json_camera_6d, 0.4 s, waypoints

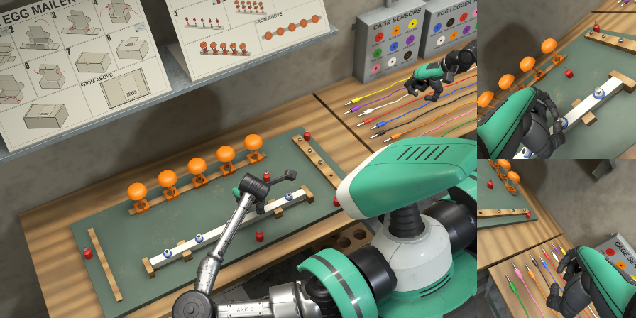R 542 -179 1688, 7 70 71, -80 -39 46, 10, tips 17 30 106, 18 65 108, 6 44 74, -10 40 66, -21 39 60. L 55 136 1596, 19 70 69, 32 62 -72, 1, tips 18 -35 106, 20 -57 108, 7 -45 62, -10 -42 56, -22 -42 50. Base. Camera 1306, -9 -70 -71
{"right": {"position": [0.542, -0.179, 1.688], "rotation": [-0.599, 0.603, -0.527, -0.798, -0.390, 0.460], "gripper": 0.010, "thumb": [0.017, 0.030, 0.106], "index": [0.018, 0.065, 0.108], "middle": [0.006, 0.044, 0.074], "ring": [-0.010, 0.040, 0.066], "little": [-0.021, 0.039, 0.060]}, "left": {"position": [0.055, 0.136, 1.596], "rotation": [0.927, -0.359, 0.110, 0.325, 0.619, -0.715], "gripper": 0.001, "thumb": [0.018, -0.035, 0.106], "index": [0.020, -0.057, 0.108], "middle": [0.007, -0.045, 0.062], "ring": [-0.010, -0.042, 0.056], "little": [-0.022, -0.042, 0.050]}, "base": [0.000, 0.000, 0.000]}

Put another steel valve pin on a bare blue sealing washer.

{"right": {"position": [0.542, -0.179, 1.688], "rotation": [-0.596, 0.604, -0.529, -0.800, -0.387, 0.458], "gripper": 0.009, "thumb": [0.017, 0.030, 0.106], "index": [0.018, 0.064, 0.108], "middle": [0.006, 0.044, 0.074], "ring": [-0.010, 0.040, 0.065], "little": [-0.021, 0.039, 0.060]}, "left": {"position": [0.058, 0.140, 1.600], "rotation": [0.941, -0.283, 0.183, 0.333, 0.691, -0.642], "gripper": 0.000, "thumb": [0.019, -0.040, 0.104], "index": [0.020, -0.050, 0.104], "middle": [0.007, -0.045, 0.063], "ring": [-0.010, -0.043, 0.056], "little": [-0.022, -0.042, 0.050]}, "base": [0.000, 0.000, 0.000]}
